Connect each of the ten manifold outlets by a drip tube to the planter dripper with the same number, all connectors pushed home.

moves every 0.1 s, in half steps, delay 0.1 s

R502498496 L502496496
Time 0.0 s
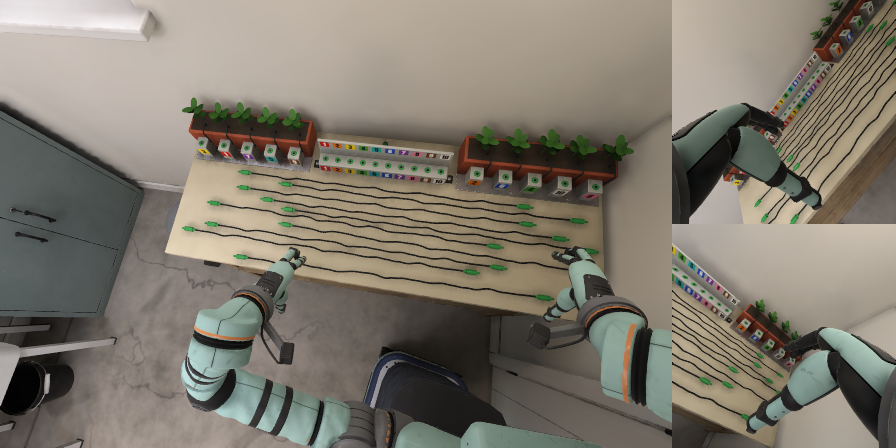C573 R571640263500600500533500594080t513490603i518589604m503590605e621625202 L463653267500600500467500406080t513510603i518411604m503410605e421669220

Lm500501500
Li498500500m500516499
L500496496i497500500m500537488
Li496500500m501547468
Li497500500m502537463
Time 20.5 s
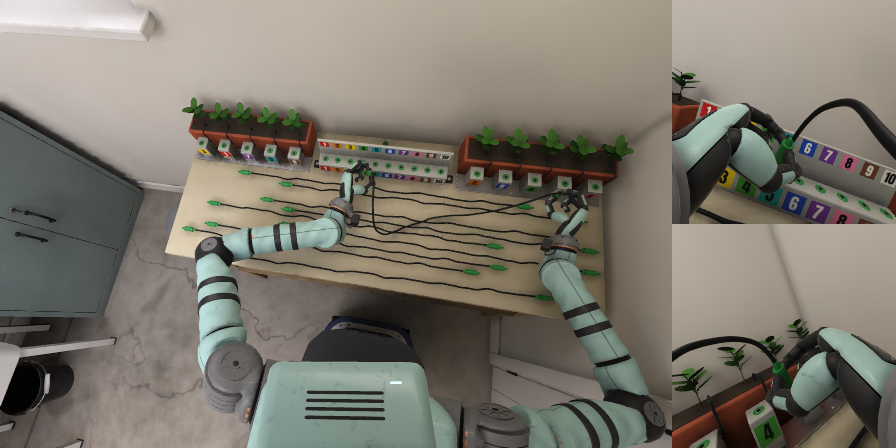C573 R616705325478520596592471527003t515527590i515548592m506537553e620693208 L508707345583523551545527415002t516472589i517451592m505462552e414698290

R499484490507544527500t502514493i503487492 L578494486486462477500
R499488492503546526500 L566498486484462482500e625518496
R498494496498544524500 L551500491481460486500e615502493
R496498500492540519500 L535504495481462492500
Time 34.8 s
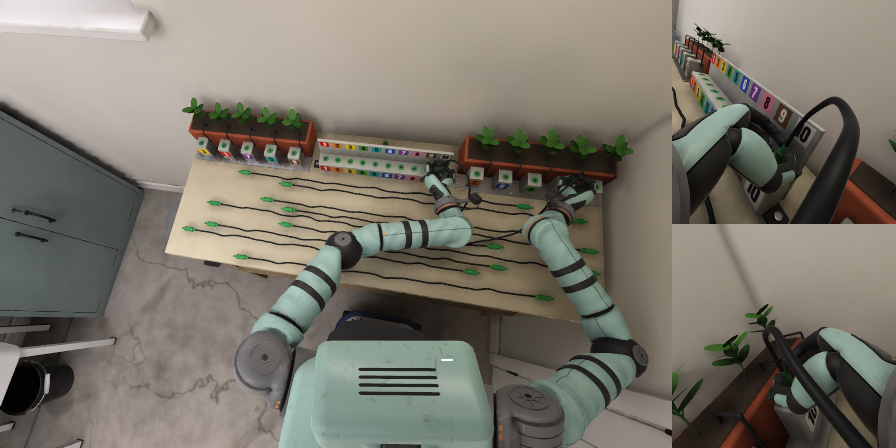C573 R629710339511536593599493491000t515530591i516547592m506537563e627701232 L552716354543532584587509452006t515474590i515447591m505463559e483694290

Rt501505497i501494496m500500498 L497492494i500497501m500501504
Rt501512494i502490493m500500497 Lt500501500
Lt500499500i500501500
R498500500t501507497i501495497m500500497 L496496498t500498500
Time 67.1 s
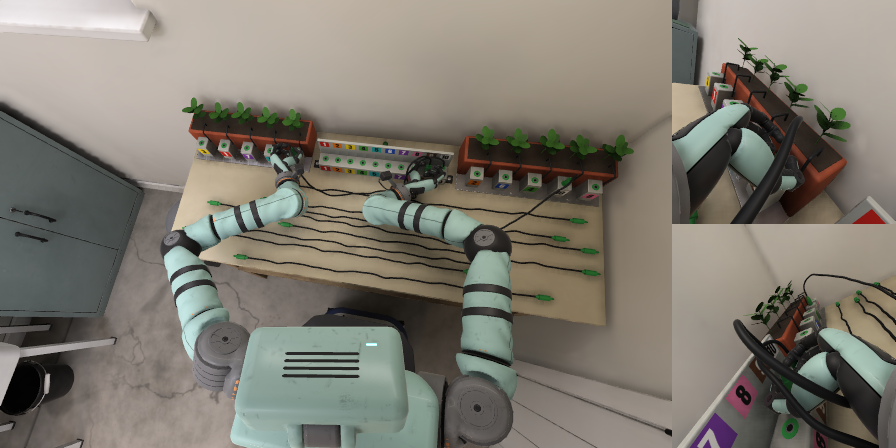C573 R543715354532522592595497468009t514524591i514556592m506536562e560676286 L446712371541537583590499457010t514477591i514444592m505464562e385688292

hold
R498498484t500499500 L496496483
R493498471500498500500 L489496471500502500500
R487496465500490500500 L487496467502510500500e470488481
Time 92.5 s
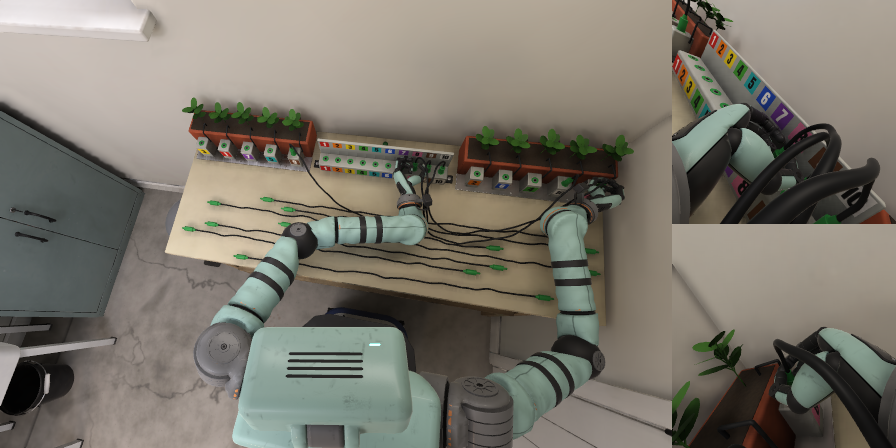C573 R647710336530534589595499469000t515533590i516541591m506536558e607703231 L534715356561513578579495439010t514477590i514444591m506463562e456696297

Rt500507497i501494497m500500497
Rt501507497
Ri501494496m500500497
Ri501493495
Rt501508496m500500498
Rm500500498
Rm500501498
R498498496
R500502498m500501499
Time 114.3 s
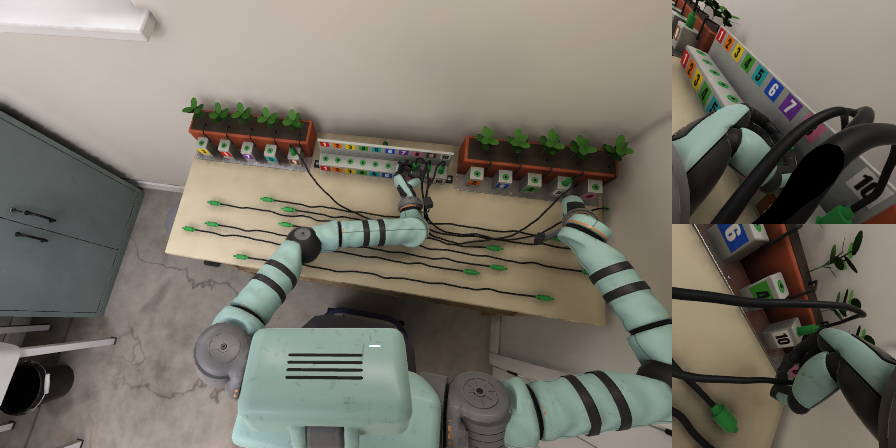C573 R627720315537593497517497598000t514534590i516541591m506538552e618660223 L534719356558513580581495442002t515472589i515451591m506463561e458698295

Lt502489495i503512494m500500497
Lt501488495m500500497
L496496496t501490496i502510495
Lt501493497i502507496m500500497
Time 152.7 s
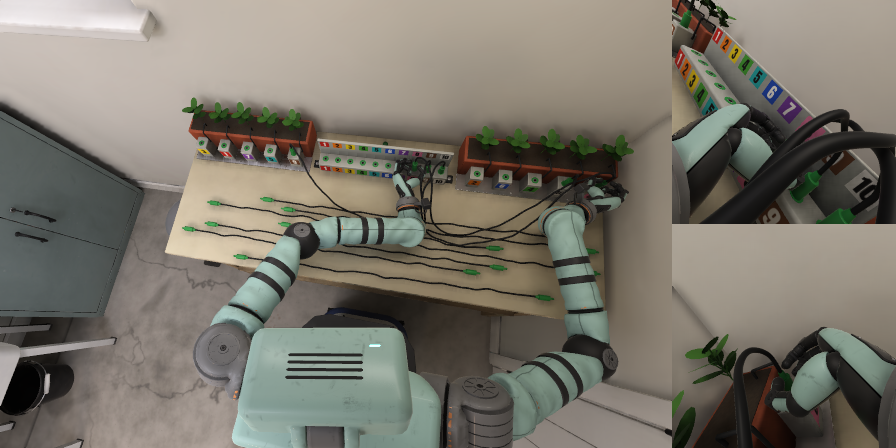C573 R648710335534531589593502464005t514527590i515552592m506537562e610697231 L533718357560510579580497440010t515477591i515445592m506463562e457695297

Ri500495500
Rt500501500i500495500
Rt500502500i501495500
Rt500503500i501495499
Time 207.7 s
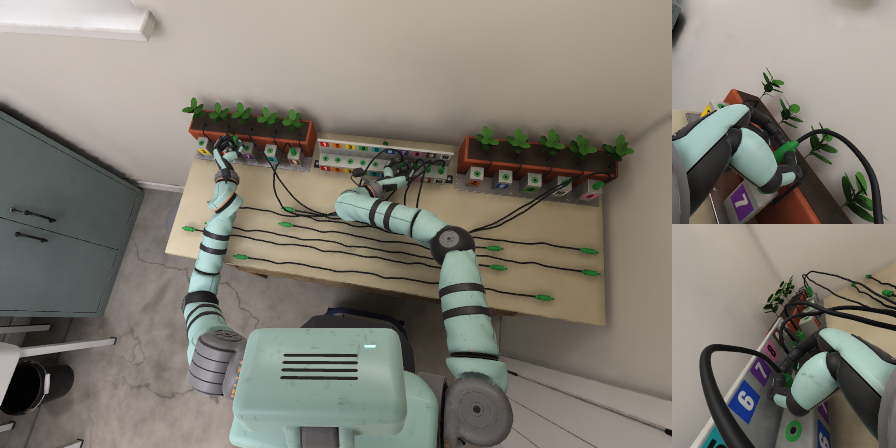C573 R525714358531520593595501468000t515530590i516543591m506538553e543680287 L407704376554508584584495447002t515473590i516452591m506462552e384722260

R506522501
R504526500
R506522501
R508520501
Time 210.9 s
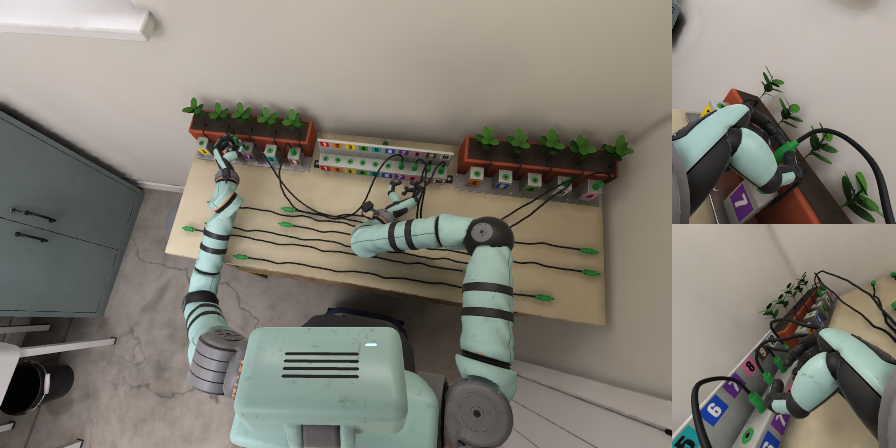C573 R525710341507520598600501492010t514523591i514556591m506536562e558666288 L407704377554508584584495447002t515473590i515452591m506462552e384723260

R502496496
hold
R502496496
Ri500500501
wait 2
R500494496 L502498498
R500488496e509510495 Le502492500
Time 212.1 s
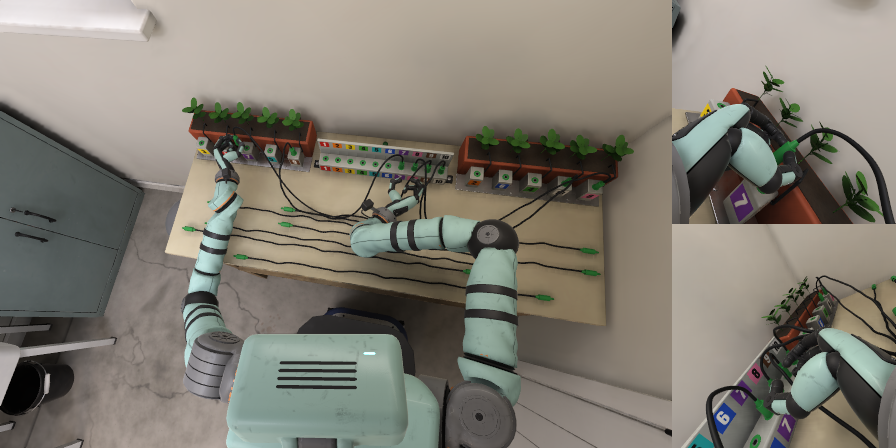C573 R525705340507520598600501492010t514523591i514556592m506536562e559666286 L407705377554508584584495446002t515473590i515452591m506462552e385720259

R500460498e512506477 Le521472492
R500460496e513508475 Le523472492
R502462496e511510473 Le523470494
R502462498e509514471 L502496498e523470494
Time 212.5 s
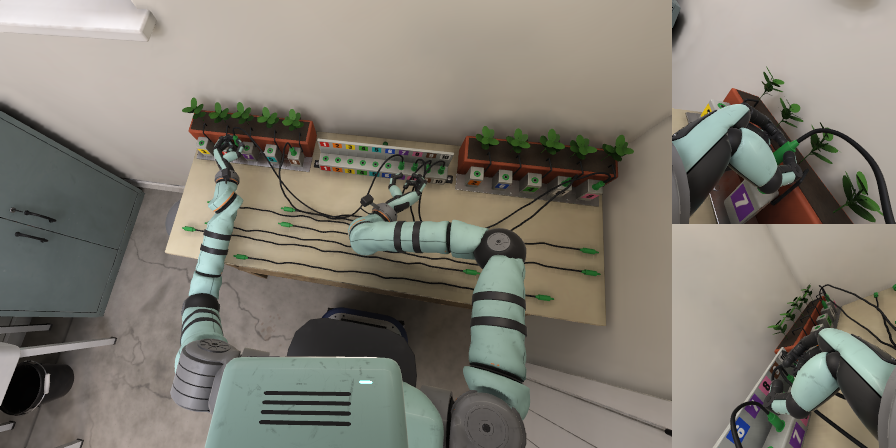C573 R525696340508520598600501492010t514523591i514556592m506536562e562665280 L407705377554508584584495446002t515473590i515452591m506462552e390713256

R500464496e507520471 Le522472496
R500468496e505528470 Le520476498
R500474496e503536468 L500496498e516478500
R502480498e499542468 Le512482499
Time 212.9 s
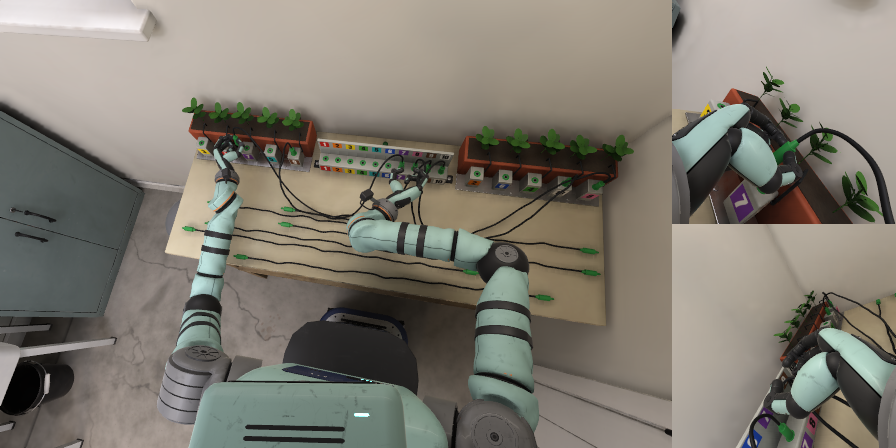C573 R524690340508520598600501492010t514523591i514556592m506536562e563668275 L408705377554508584584495446002t515473590i515452591m506462552e393708255

R502486498500500500500e495552467 L502494498
Re491556469 Lt500488494i503512492
hold
hold
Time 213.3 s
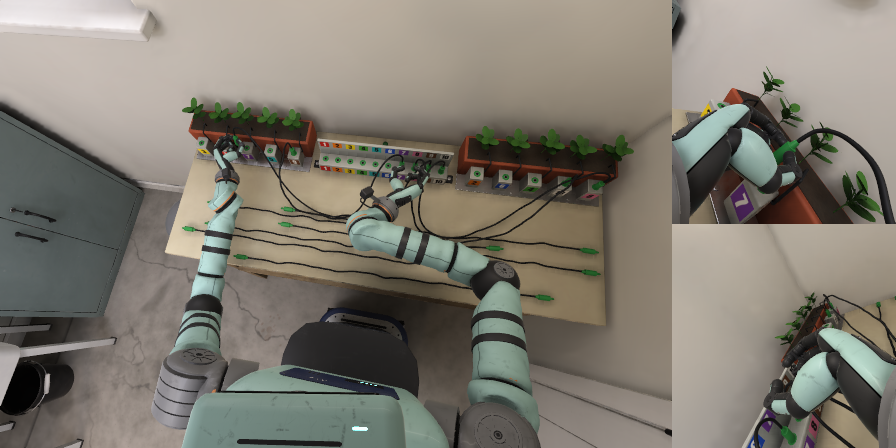C573 R525688340508521598600501492010t514523591i514556592m506536562e562679268 L408704377554508584584495446002t515472590i515452591m506462552e395706255

R502496496
R502496496
L502494496502500500500
L504500498509500495500
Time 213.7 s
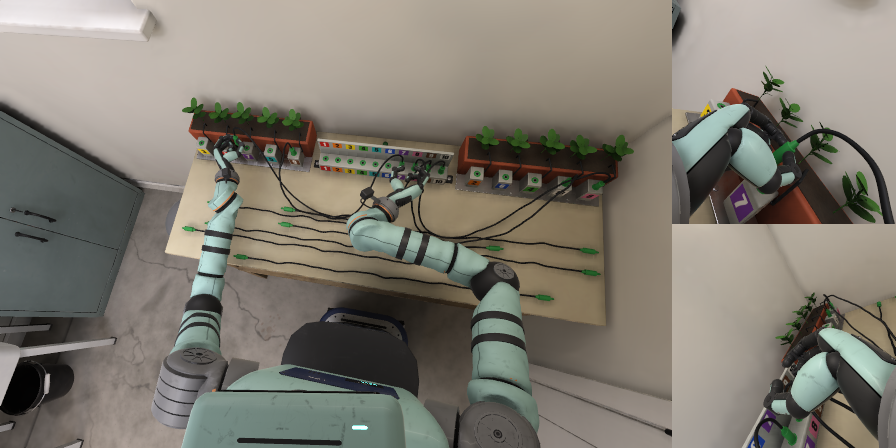C573 R525688340508520598600501492010t514523591i514556592m506536562e562680268 L408704377554508584584495446002t514472590i515452591m506462552e395706255

L508506501517500490500
L512512501519500490500
L512516501519500490500
L508516499515500491500
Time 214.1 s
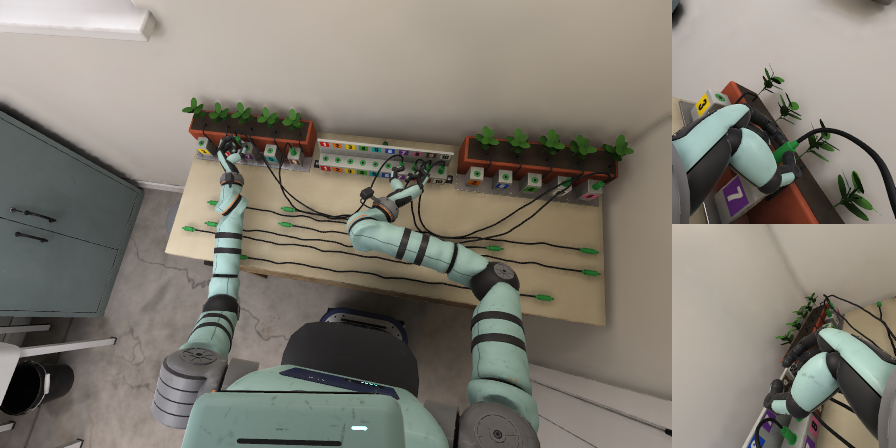C573 R525688340508520598600501492010t514523591i514556592m506536562e562679268 L409707378554492584584495445002t514472590i515452591m506462552e409711255

L506514497509498495500
L504506496504498496500
hold
hold
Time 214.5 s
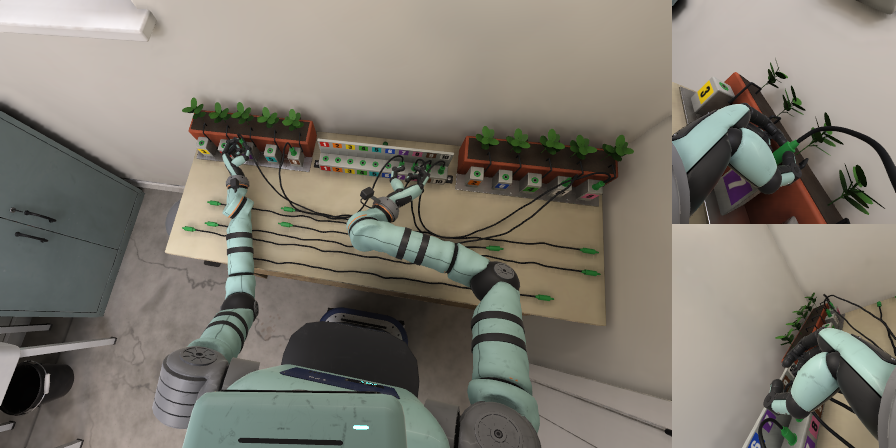C573 R525688340508520598600501492010t514523591i514556592m506536562e562679268 L410710377553487584584495446002t514472590i515452591m506462552e416711256

hold
hold
L500500500
L500504500
L500506500
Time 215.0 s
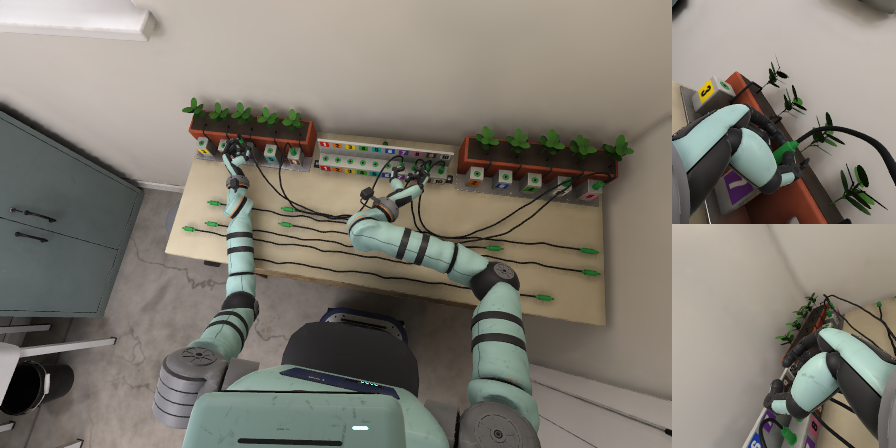C573 R525688340508520598600501492010t514523591i514556592m506536562e562679268 L410710378553487584584495446002t514472590i515452591m506462552e416711256

L500506498498500502500
L500504498489500507500
L500502500481500512500
L500506498479500514500
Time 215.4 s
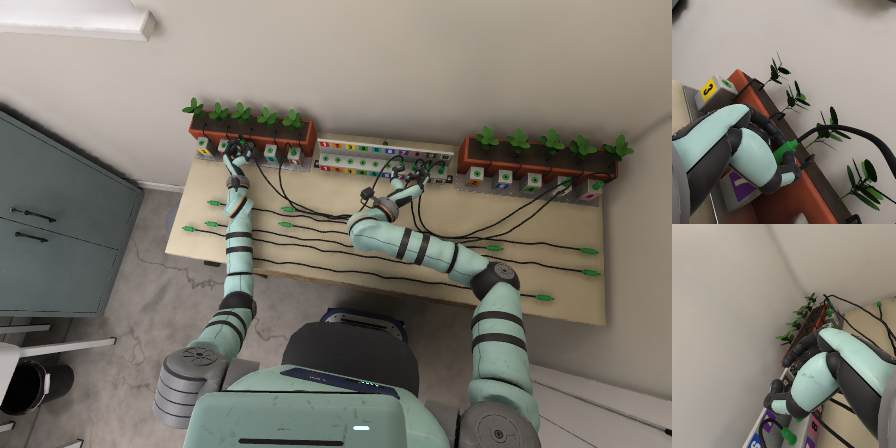C573 R525688340507520598600501492010t514523591i514556592m506536562e562679268 L410712378554496584584495446002t515472590i515452591m506462552e411711256

L500508498479500514500
L498508498483500512500
L498508496487500509500
Le474490501
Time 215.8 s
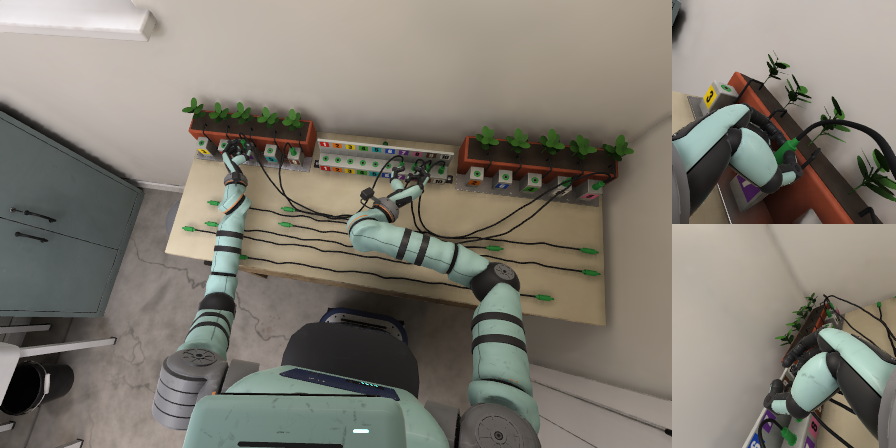C573 R525688340508520598600501492010t514523591i514556592m506536562e562679268 L410713378553511584585496447002t516472590i515452591m506462552e401708256

hold
L498506496498500500500
hold
L500504496
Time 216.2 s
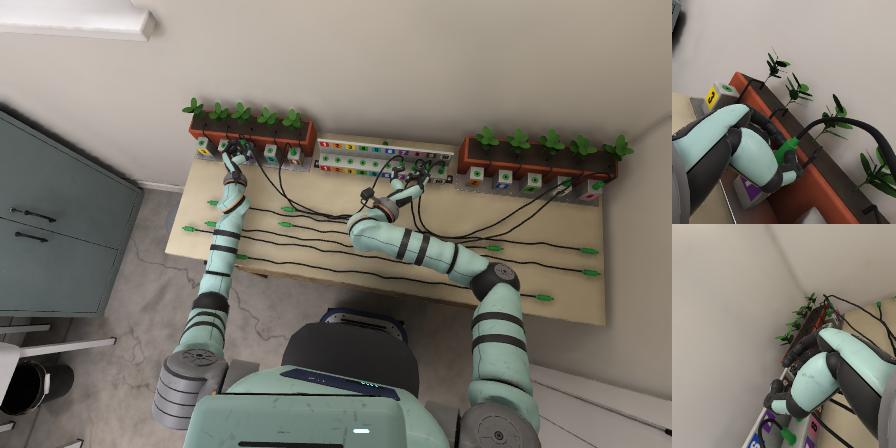C573 R525688340508520598600501492010t514523591i514556592m506536562e562679268 L410714378553513584585495447002t517472590i515452591m506462552e398707256

hold
hold
L501504494
L501504490
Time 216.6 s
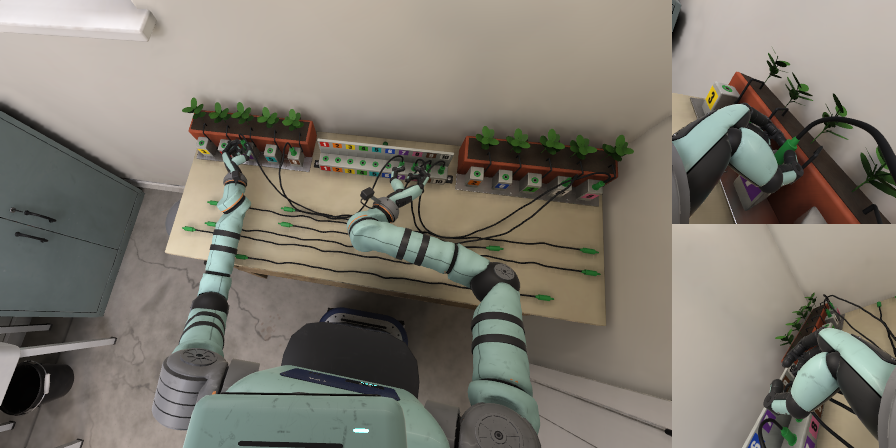C573 R525688340508520598600501492010t514523591i514556592m506536562e562679268 L410714378553513584585495447002t517472590i515452591m506462552e398707256

L501506492
hold
hold
hold
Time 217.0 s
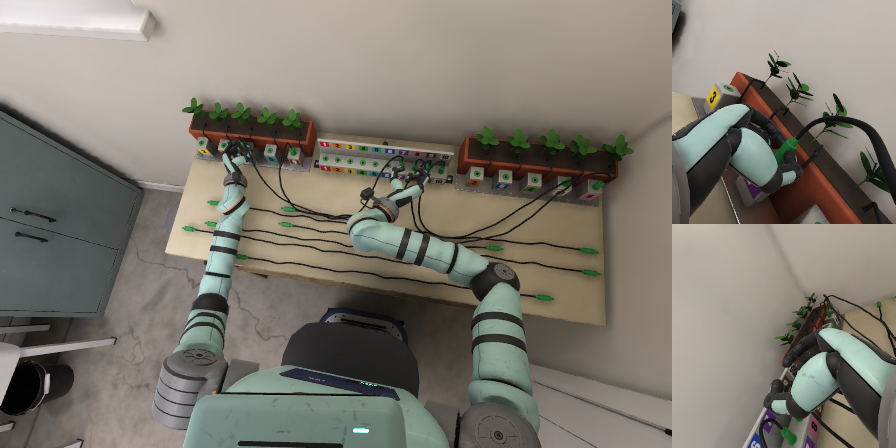C573 R525688340508520598600501492010t514523591i514556592m506536562e562679268 L410714377553513584585496447002t516472590i515452592m506462552e398707256

L500500498t498491496i502510493
L500496498t500497499i501504498
L500494498t500501500i500499500
Li500499500
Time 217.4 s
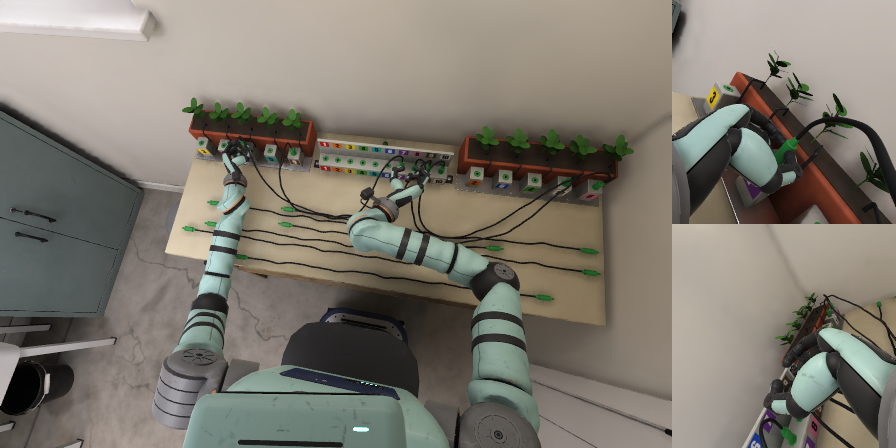C573 R525688340508520598600501492010t514523591i514556592m506536562e562679268 L410714378553513584585495447004t516473590i515451592m506462552e398707256

Lt500502500i500498500
Lt500502500i500498500
Lt499505500i499496500
hold
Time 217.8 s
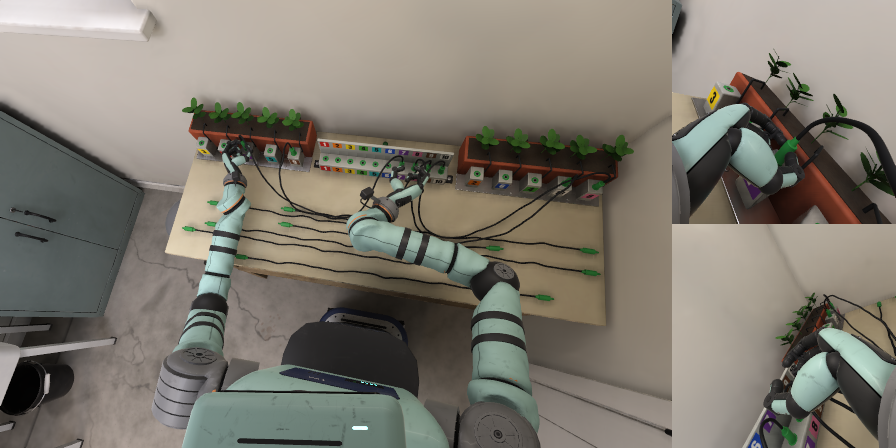C573 R525688340508520598600501492010t514523591i514556592m506536562e562679268 L410714377553513584585495447008t516476590i515448592m506462552e398707256

Lt499501500i499496500m500501504
Lm500500505
L502494498m500500506
L502486500t499499500m500500505
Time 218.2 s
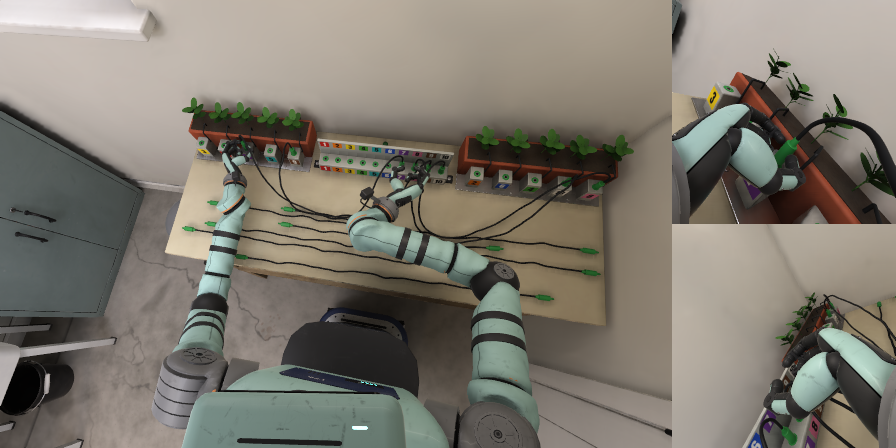C573 R525688340508520598600501492010t514523591i514556592m506536562e562679268 L410714378553513584585495447011t515477590i514444592m506463557e398707256

L502476500m500500504
L504478498m500501504
L502484498
hold
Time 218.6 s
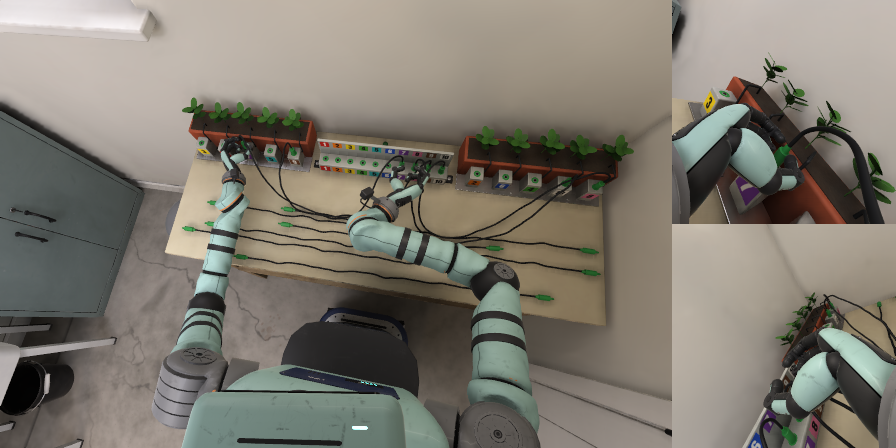C573 R525688340508520598600501492010t514523591i514556592m506536562e562679268 L410710378553513584585495447010t514477590i514444592m506464562e396706256

L502494498
hold
Lt500495501i501505500
hold
Lt500496500i501505500
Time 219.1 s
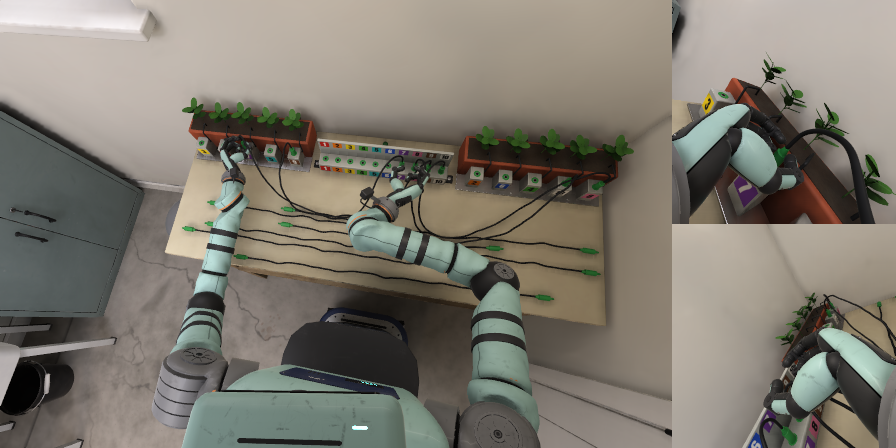C573 R525688340508520598600501492010t514523591i514556592m506536562e562679268 L410710378553513584585495447005t514474591i515447592m506464562e396706256

Li500506500
Li500505500
Lt500499500i500506500
Lt500498500i501506499
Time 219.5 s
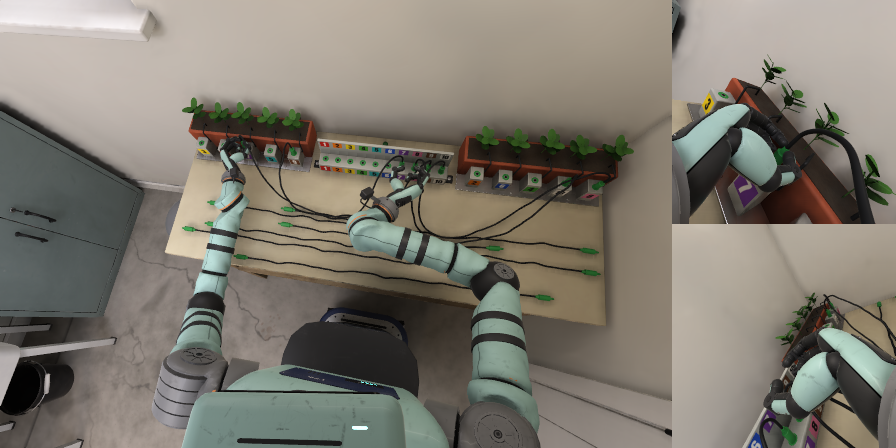C573 R525688340508520598600501492010t514523591i514556592m506536562e562679268 L410710378553513584585495447001t514472590i515453592m506464562e396706256

Lt500496500
Lt501497498i501504497
Lt501490495i502509494m500500498
Lt502485492i503514490m500500497
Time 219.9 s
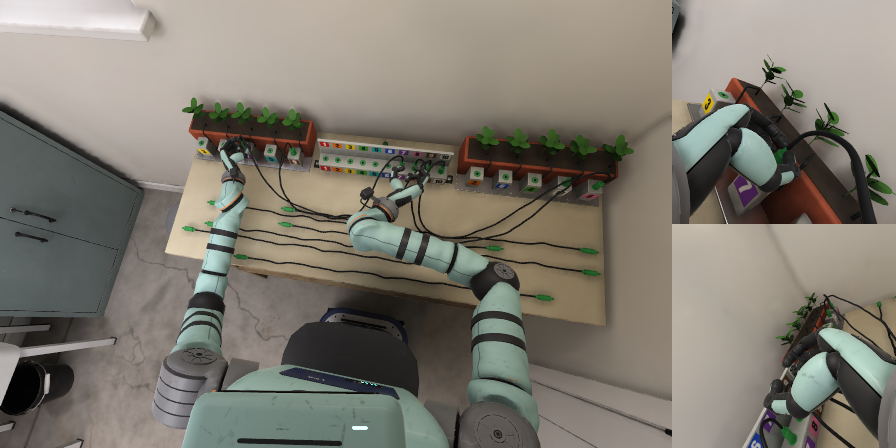C573 R525688340508520598600501492010t514523591i514556592m506536562e562679268 L410710378553513584585495447000t515471590i516455592m506464562e396706256

Lt502485492i503515490
Lm500500497
Lm500500497
hold
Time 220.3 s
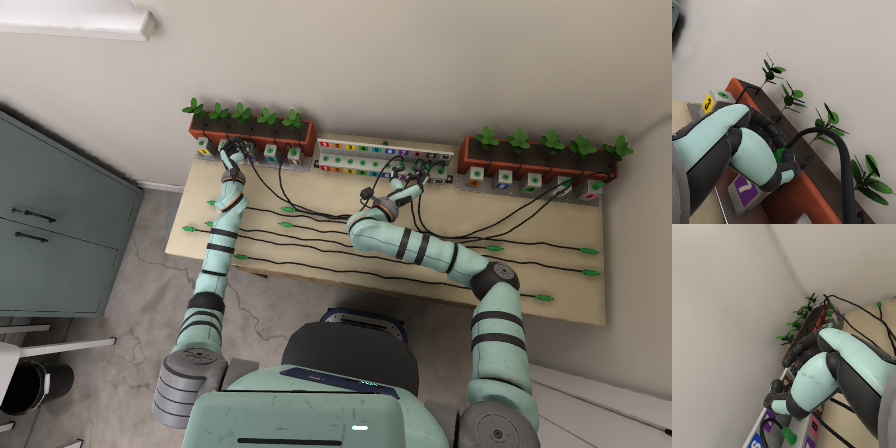C573 R525688340508520598600501492010t514523591i514556592m506536562e562679268 L410710378553513584585495447000t515470590i516456592m506464558e396706256

Lm500500497
hold
hold
Lt502485492m500500498
hold
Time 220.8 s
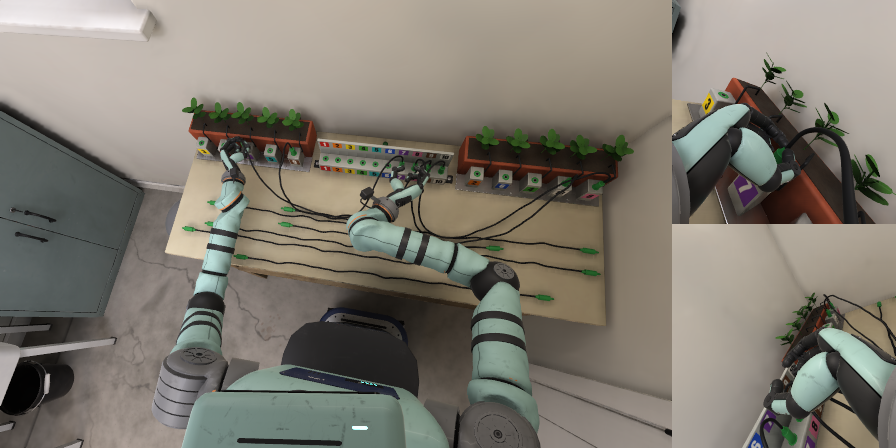C573 R525688340508520598600501492010t514523591i514556592m506536562e562679268 L410710378553513584585495447000t515470590i516456592m506464554e396706256

hold
L504500498m500499499
L504506498
L500512498
L498520500
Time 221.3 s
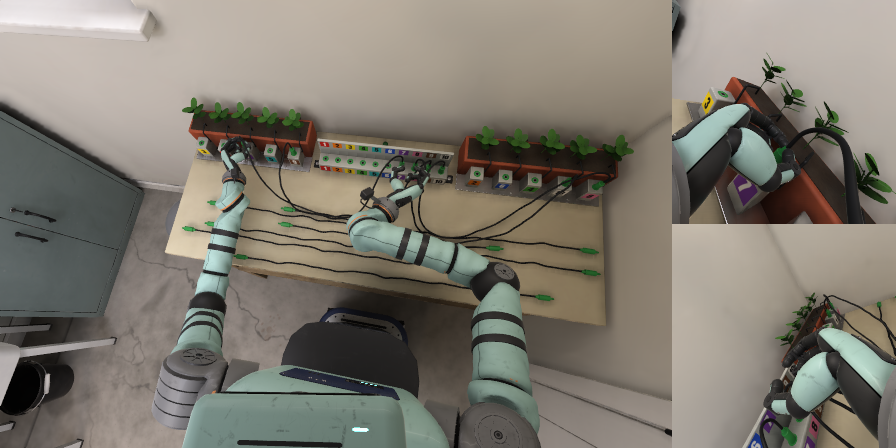C573 R525688340508520598600501492010t514523591i514556592m506536562e562679268 L410710378553512584585495447000t515470590i516456592m506463553e397706257

L498526502
L498528502
L496528504498500500500
L496520504
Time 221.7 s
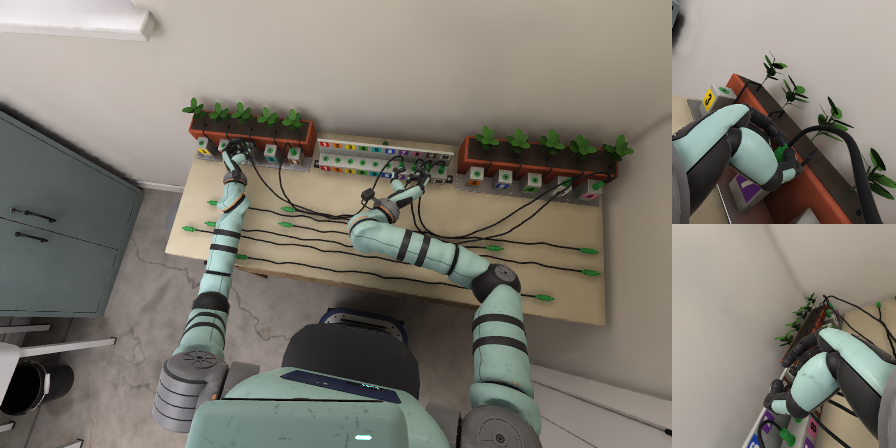C573 R525688340507520598600501492010t514523591i514556592m506536562e562679268 L410712378554512583584496446000t518470590i516456591m506463553e399706257

L494518499
L496512498t499487494i502511492
L498500496t498495498i500502497m500500503
L498494496t497504501i499491500m500500506
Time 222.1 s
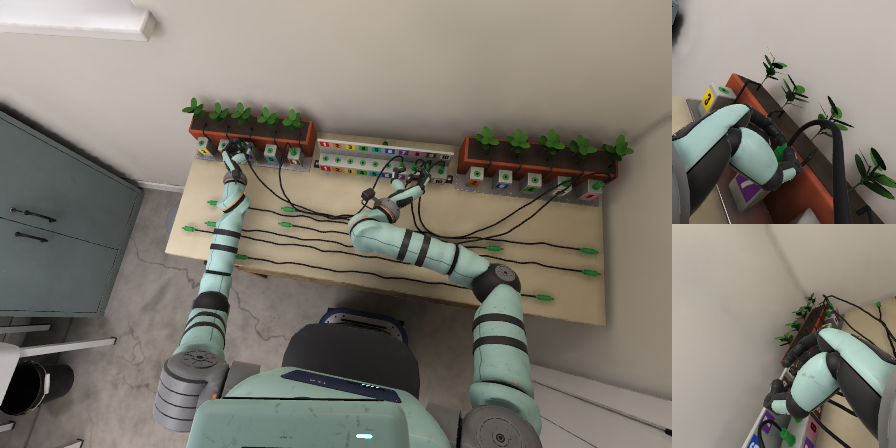C573 R525688340508520598600501492010t514523591i514556592m506536562e562680268 L411712378554513583584496447000t517469589i516457591m506463554e398706257

L500492496t497507501i498488500
L501490494t497508501i498487501m500500505
L501490494t498506501i499493501m500501503
L501492494t500502500i500498500m499501503
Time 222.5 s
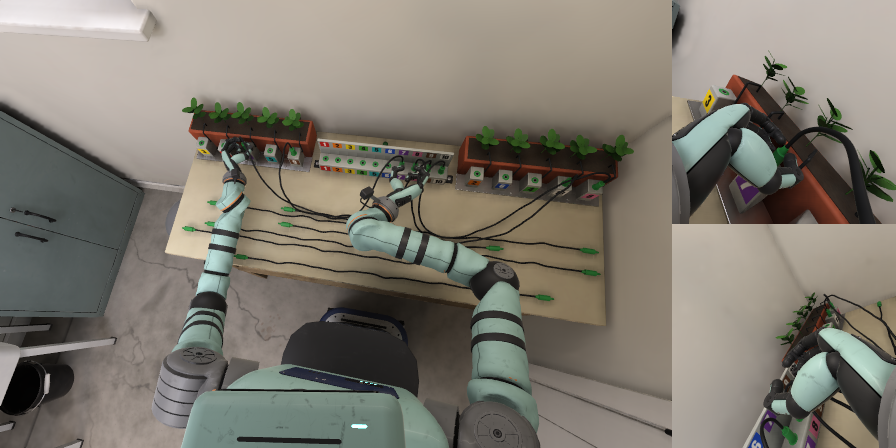C573 R525688340508520598600501492010t514523591i514556592m506536562e562679268 L410711378553513584584495447010t514477590i514444591m506463560e397706256

hold
Li500501500m500500501
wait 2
L497494488
L490494479
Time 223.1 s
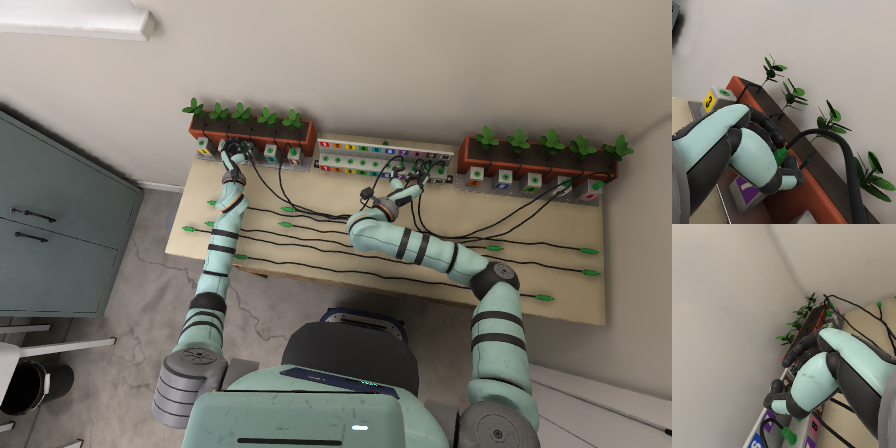C573 R525688340508520598600501492010t514523591i514556592m506536562e562679268 L410711378553513584584495447010t515477590i514445591m505464562e397706255

L483494470
R500496496500498500500 L481492466
R503496494502490498500 L484492474498504504500
R507498493504482496500 L489492485495508510500
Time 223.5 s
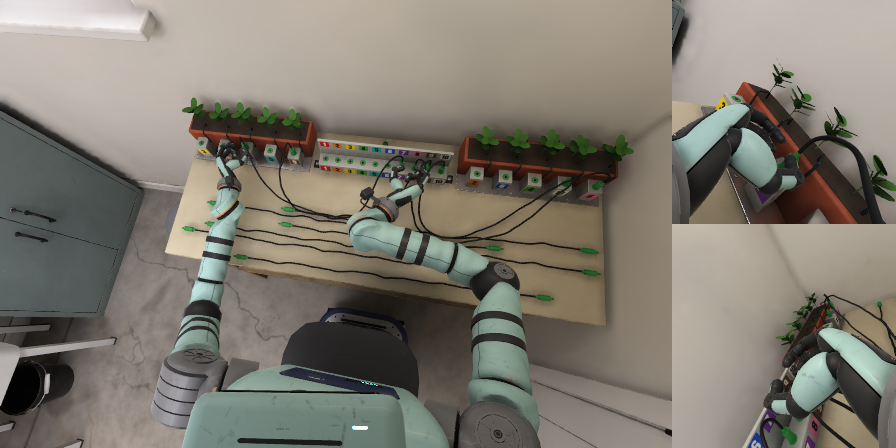C573 R525688340506520598600501494010t514523591i514556592m506536562e564680267 L406711372554513583584495446010t515477590i514445591m506464562e391706250

R511500491507472493500 L491490487490512515500
R515500487507462489500 L489486485488516521500
R522500484507456487500 L484482482487518525500
R530500481508452485500 L478480482485520527500
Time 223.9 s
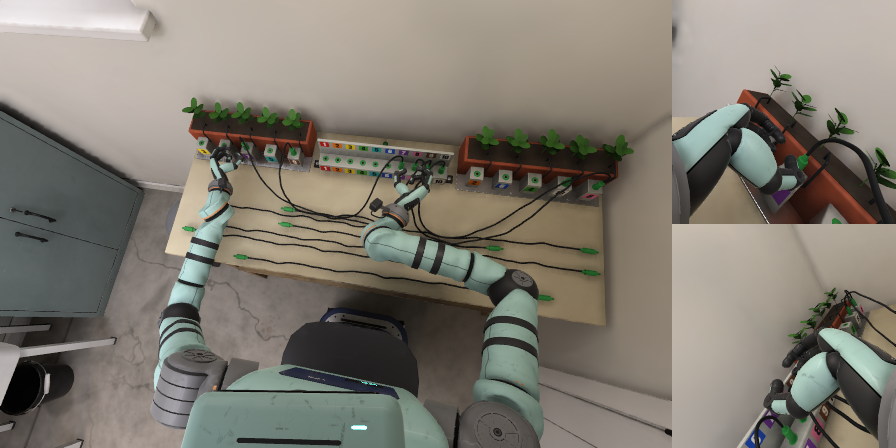C573 R526688338484516597598493518010t514523591i514556592m506536562e578679260 L404709369559527576579502438010t515477590i514445591m506464562e376696250

R538500478504452482500 L474478479485520529500
R545502476502452482500 L472476479485522531500e429390511
R553502475498452480500 L468474479485522531500e437378512
R559504472496454476500 L466470479487522533500
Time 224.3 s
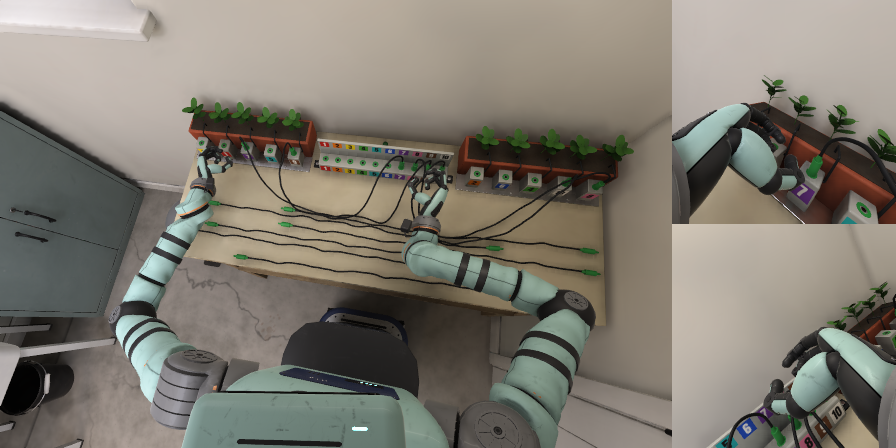C573 R534689334452518586584481551010t514523591i514556592m506536562e599669248 L398706364561548563567511426010t515477590i514445591m506464562e361673251

R568504467493456473500 L464470476486522537500
R574504463491456473500 L463470472486520537500
R578504462487460471500 L465472470486520539500
R580506460485462466500 L467472471486520539500
